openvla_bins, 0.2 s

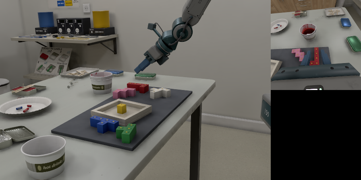R 19 -83 1118, -65 58 49, 42 -27 87, 34. Camera 344, -3 -96 -29

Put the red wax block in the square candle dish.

126 144 133 129 131 127 80
